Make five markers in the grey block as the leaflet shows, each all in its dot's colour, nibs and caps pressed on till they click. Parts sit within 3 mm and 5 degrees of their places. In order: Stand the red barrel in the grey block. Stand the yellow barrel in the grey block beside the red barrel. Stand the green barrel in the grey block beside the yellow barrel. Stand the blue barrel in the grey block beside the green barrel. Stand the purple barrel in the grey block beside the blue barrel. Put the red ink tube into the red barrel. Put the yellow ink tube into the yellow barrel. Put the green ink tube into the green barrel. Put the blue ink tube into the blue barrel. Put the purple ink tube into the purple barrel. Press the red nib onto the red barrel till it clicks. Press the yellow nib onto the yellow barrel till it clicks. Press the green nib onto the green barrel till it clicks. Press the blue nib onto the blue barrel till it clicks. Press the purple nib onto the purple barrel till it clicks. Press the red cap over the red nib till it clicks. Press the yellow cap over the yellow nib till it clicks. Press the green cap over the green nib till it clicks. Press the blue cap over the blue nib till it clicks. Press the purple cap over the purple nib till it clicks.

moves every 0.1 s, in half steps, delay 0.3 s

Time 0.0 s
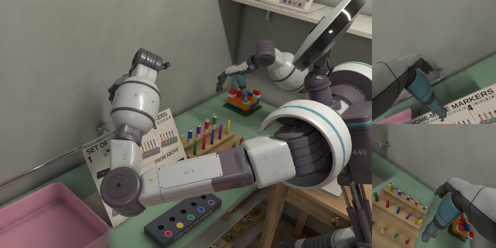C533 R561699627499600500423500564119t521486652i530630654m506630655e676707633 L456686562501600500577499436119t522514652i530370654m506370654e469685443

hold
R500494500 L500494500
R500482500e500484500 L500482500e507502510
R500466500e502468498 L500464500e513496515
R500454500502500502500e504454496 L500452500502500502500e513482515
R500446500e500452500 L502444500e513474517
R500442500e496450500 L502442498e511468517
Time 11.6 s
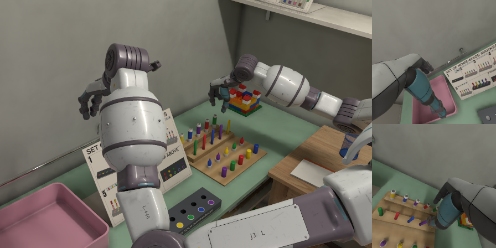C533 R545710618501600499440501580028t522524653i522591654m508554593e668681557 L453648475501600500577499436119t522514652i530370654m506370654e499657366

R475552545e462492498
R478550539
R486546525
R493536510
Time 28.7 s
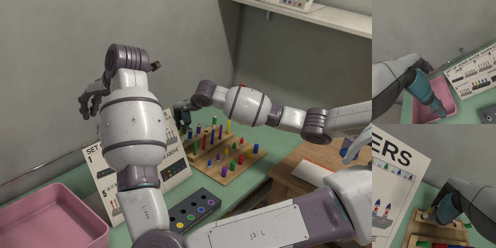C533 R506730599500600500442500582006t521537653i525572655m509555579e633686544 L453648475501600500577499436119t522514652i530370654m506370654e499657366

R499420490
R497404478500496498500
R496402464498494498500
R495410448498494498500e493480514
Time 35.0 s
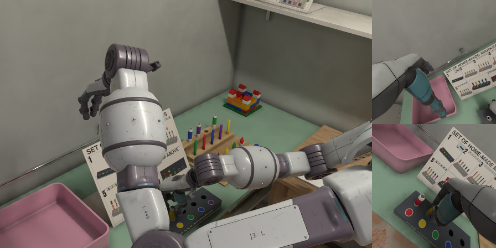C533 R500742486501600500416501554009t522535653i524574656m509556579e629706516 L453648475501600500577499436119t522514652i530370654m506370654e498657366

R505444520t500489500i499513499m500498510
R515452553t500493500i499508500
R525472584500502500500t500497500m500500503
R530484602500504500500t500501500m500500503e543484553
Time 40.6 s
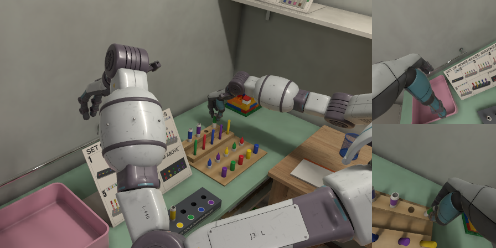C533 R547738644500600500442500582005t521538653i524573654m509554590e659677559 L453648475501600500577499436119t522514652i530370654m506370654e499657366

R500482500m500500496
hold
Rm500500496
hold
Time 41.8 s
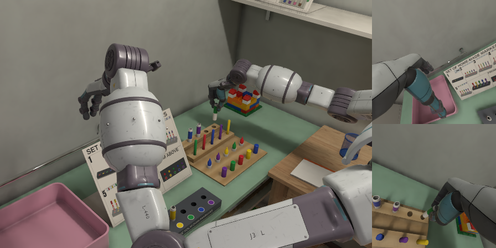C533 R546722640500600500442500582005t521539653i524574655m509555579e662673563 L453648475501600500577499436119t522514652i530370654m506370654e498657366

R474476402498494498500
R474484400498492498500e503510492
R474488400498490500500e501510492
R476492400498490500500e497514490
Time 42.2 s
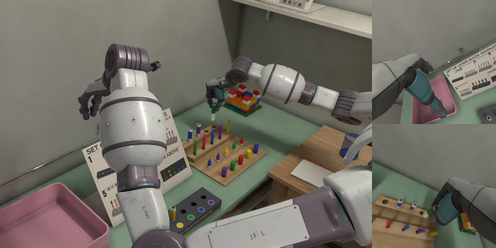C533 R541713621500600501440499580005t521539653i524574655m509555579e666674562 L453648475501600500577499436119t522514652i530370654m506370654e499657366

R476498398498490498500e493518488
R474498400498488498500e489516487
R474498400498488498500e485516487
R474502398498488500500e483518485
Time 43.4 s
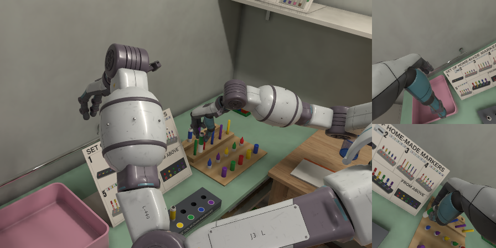C533 R525712556501600501422500562005t521539653i524574655m509555579e658686552 L453648475501600500577499436119t522514652i530370654m506370654e499657366

R474506400498492500500e460520469
R476508400500494500500e458520465
R476508400500496500500e456520463
R476508400e452520459
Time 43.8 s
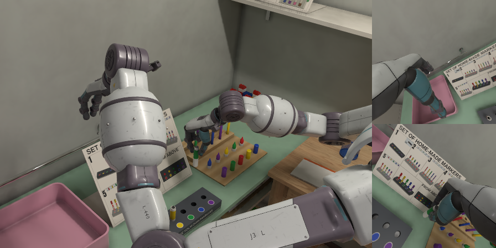C533 R520713534501600501417501556005t521539653i524574655m509555579e651690547 L453648475501600500577499436119t522514652i530370654m506370654e499657366

R476510400498498500500e453520457
R478510408
R481512421
R488514443
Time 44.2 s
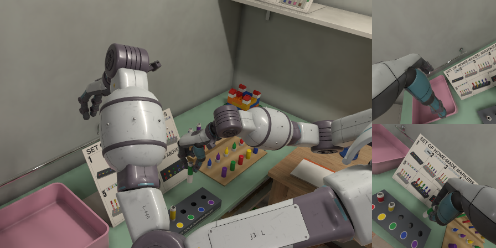C533 R514715512502600501416501554005t521539653i524574655m509556578e641695539 L453648475501600500577499436119t522514652i530370654m506370654e499657366

R492514465
R497508486
hold
hold
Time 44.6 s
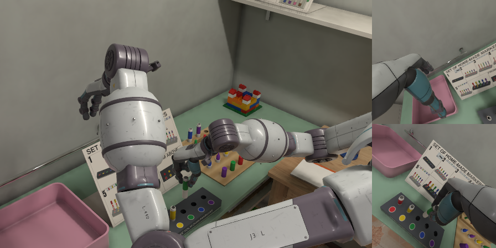C533 R511718497502600500416501554005t521539653i524574655m509556578e633698530 L453648475501600500577499436119t522514652i530370654m506370654e499657366

hold
R500508500
R500518500
R500532500
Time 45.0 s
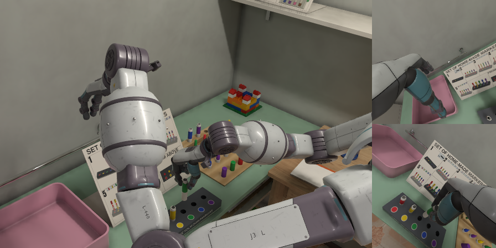C533 R510719496502600500416501554005t521539653i524574655m509556578e632699529 L453648475501600500577499436119t522514652i530370654m506370654e499657366

R500540502
R502546502502500500500e514508497
R500544500e512508499
R500534500
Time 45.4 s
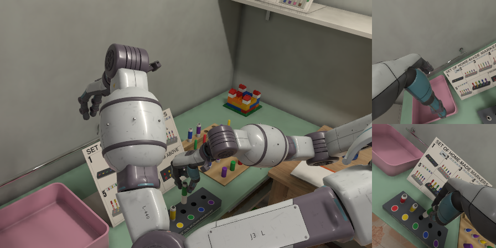C533 R510724496502600500416502554005t521539653i524574655m509556578e634700528 L453648475501600500577499436119t522514652i530370654m506370654e499657366

R500524498
R500510500
hold
hold
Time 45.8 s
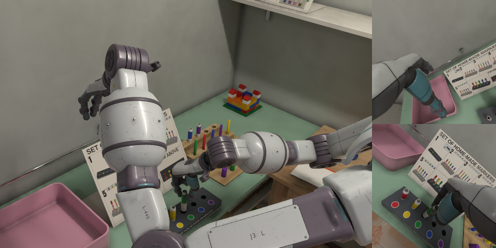C533 R510732496502600501416501554005t521539653i524574655m509556578e636702527 L453648475501600500577499436119t522514652i530370654m506370654e499657366

hold
R500504500
R498508500
R500514500
R500518500
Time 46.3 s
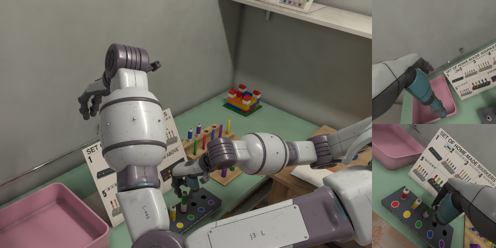C533 R510733496502600501416501554005t521539653i524574655m509556578e637703527 L453648475501600500577499436119t522514652i530370654m506370654e498657366

R500526500
R500530500
R500528500
R500520500
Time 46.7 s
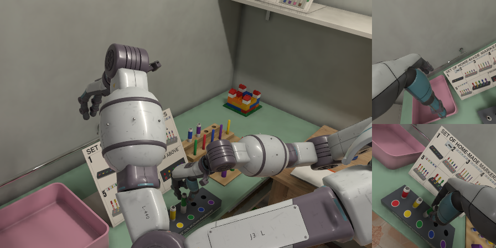C533 R510736496502600501416501554005t521539653i524574655m509556578e637703526 L453648475501600500577499436119t522514652i530370654m506370654e498657366

hold
R500502500
hold
hold
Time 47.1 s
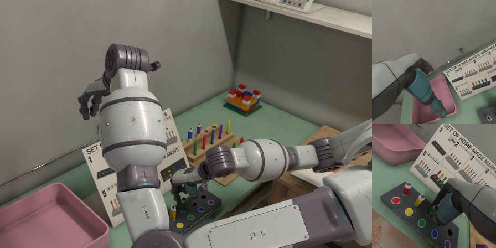C533 R510742496502600501416501554005t521539653i524574655m509556578e639705525 L453648475501600500577499436119t522514652i530370654m506370654e498657366

R500502500t501506499i501494498
Rt500502500i500498500
Rt500499500i500501500
hold
R500500500t500499500i500501500
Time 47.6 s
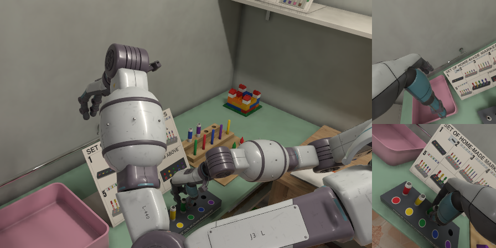C533 R510742496502600501416501554006t521538653i524573655m509556578e639705525 L453648475501600500577499436119t522514652i530370654m506370654e499657366

R500496500i500501500
R500484500t500497500i499503500
R500470500t501493500i499509500m500498503e493488512
R500450504t500490500i498512500m500499505
R499434514t500489500i498512500m500499510
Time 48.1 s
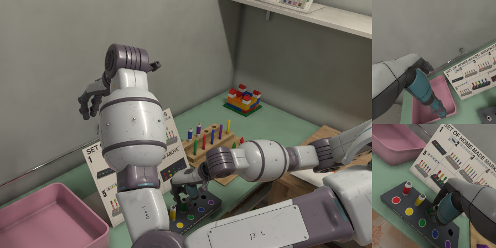C533 R510742496502600501416501554009t521537653i524576655m509556578e639705525 L453648475501600500577499436119t522514652i530370654m506370654e498657366

R501434544t500493500i499508500m500500510
R503444576500504500500t500498500
R504454594500506500500m499500505e513468547
R506464599498508500500e515468545
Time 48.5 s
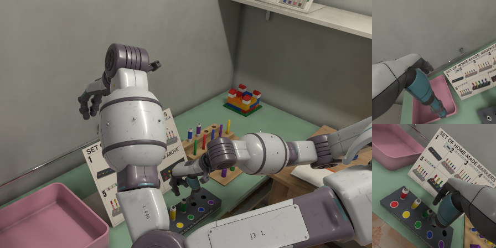C533 R510731497501600501416501554023t521527653i522587655m509554584e637702528 L453648475501600500577499436119t522514652i530370654m506370654e499657366

R506466603500510500500
R506472603500512500500
R504474602500512500500
R505476605500514500500
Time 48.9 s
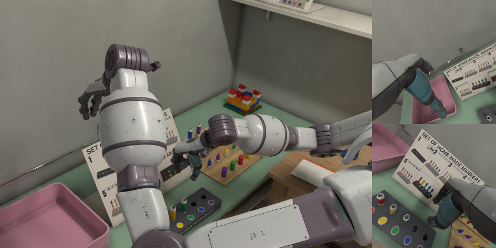C533 R511721516501600500418501557027t521525653i522592655m508554592e639696537 L453648475501600500577499436119t522514652i530370654m506370654e499657366

R506478603500514500500e512472531
R505480605502516500500e510472531
R503478604502516502500e508474527
R506484603502514502500
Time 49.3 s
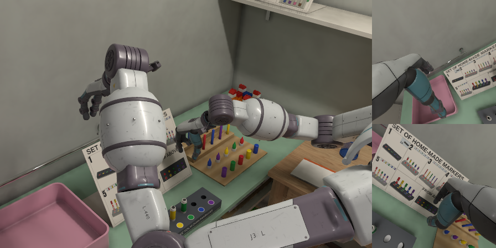C533 R512715538501600500424501564027t521525653i522592655m508554593e643691544 L453648475501600500577499436119t522514652i530370654m506370654e499657366

R505486605502514500500
R505488605500514500500
R505494607500512502500
R505500607502510502500
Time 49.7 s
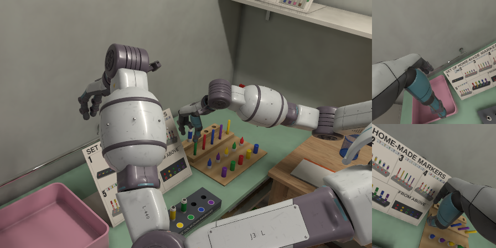C533 R514710561501600500431500573027t521525653i522592655m508554593e645685550 L453648475501600500577499436119t522514652i530370654m506370654e499657366

R505508605502510500500e499476518
R506518603502508500500e497478516
R506536597502506502500e497488508
R505552584e496496502
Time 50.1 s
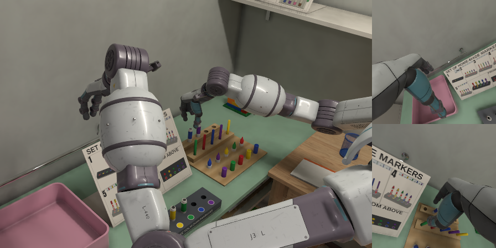C533 R515709584500600499438501579027t521525653i522592655m508554593e644680553 L453648475501600500577499436119t522514652i530370654m506370654e499657366

R502568560e496506494
R502576536e497514490
R501566514502500500500
R500544502
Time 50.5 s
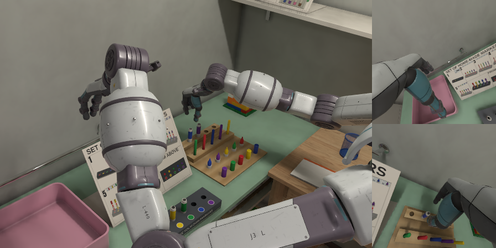C533 R516716606500600499442501582027t521525653i522592655m508554593e643677555 L453648475501600500577499436119t522514652i530370654m506370654e499657366

R500522498
hold
hold
hold
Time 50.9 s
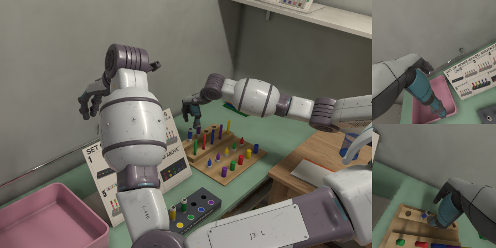C533 R516729611500600500442501582027t521525653i522592655m508554593e642679553 L453648475501600500577499436119t522514652i530370654m506370654e499657366

R500510500t500502500i500497500
R500520500t500505500i501494500
R500532498i501494500
R500538498t500504500i501494500
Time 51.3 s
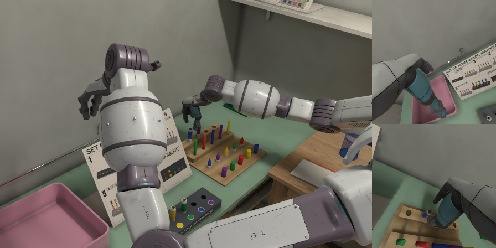C533 R517730611500600500442500582027t521525653i522592655m508554593e643680553 L453648475501600500577499436119t522514652i530370654m506370654e499657366

R500538498t500504500i500494500
R500530500i500494500
R500520500t500504500i500494500
R500512500t500504500i501494500
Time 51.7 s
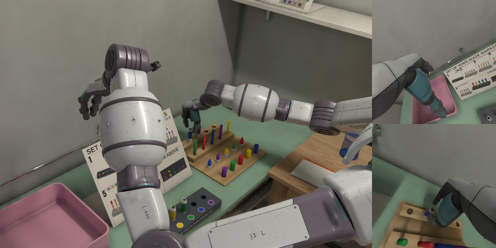C533 R517736611500600500442500582019t521530653i523586655m508554593e642682551 L453648475501600500577499436119t522514652i530370654m506370654e499657366

Rt500504500i501494500
Rt500504500i501494500
Rt500504500i501494500
Rt500501500i500496500
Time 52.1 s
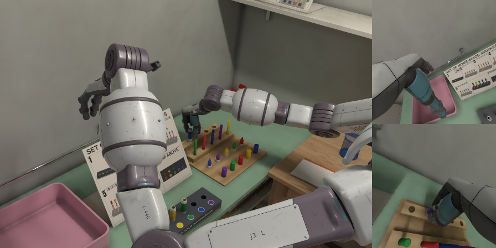C533 R516741610500600500442500581011t522534653i523578655m508554593e641683550 L453648475501600500577499436119t522514652i530370654m506370654e499657366

Rt500503499i500496498m500500499
Rt501507498i501493497m501500497
R500490500t501510498i502491497m501499496
R500478500t501510498m500500496
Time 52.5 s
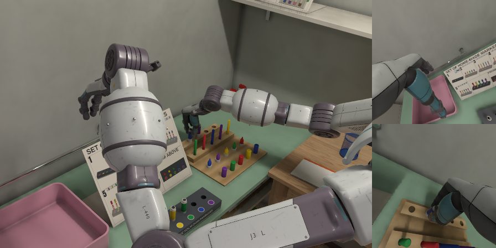C533 R516741610500600500442500582007t522537654i524573656m508554593e641683550 L453648475501600500577499436119t522514652i530370654m506370654e499657366

R500464500m500500496
R500458500i501491497m500500496
R500458500m500500496
R498468500
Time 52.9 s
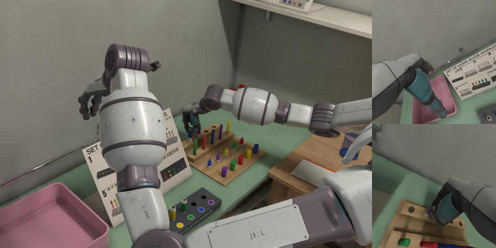C533 R516739610500600500442500582005t522538653i525573655m509553589e642683550 L453648475501600500577499436119t522514652i530370654m506370654e499657366

R500486500m500500496e501490508
hold
Rm500500496
hold
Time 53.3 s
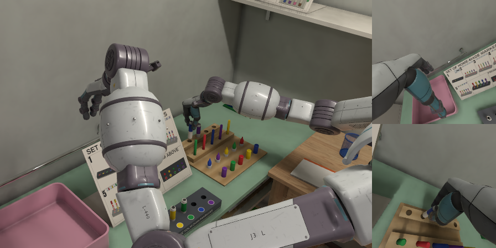C533 R517731610500600500442500582005t521538653i524572655m509554584e642681552 L453648475501600500577499436119t522514652i530370654m506370654e499657366

R500496500m500501498
R500484498
R500470494
R499452482
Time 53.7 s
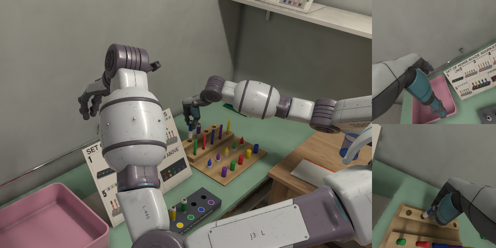C533 R517730610500600500442500581005t521538653i524572655m509554580e643680553 L453648475501600500577499436119t522514652i530370654m506370654e499657366

R500438464500498500500
R502440438500496500500
R503450418498494498500
R502466404498490498500e514508501
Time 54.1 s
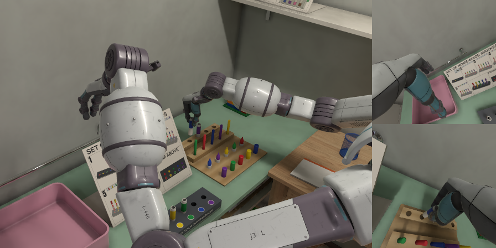C533 R517724609500600500442500581005t521538653i524572655m509555579e643679554 L453648475501600500577499436119t522514652i530370654m506370654e499657366

R502476400498488498500e514510499
R502490398498486498500e512514493
R502492398498484498500
R503498396498482498500
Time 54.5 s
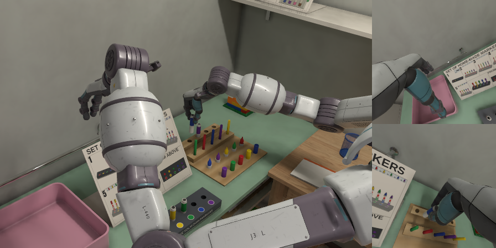C533 R517713592500600501438499579005t521538653i524572655m509555579e647680554 L453648475501600500577499436119t522514652i530370654m506370654e499657366

R503504394498482498500
R503506396498482498500
R502506398498482498500
R503510396498484498500
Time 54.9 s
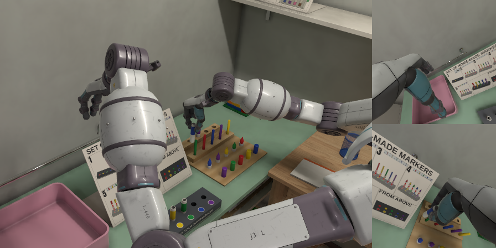C533 R518711570500600501430500571005t521538653i524572655m509555579e650683552 L453648475501600500577499436119t522514652i530370654m506370654e499657366

R503508396498486498500e491516483
R502510398498488498500
R502508400498490498500
R502512398498492498500
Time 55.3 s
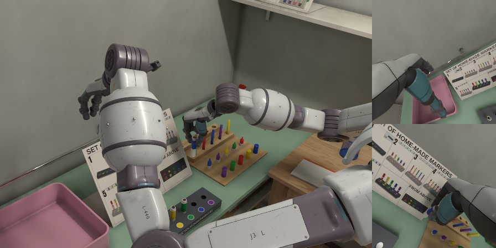C533 R518712548501600501421501561005t521538653i524572655m509555579e650688548 L453648475501600500577499436119t522514652i530370654m506370654e499657366

R502510400498494498500
R502512408
R503514420e482518473
R502516442
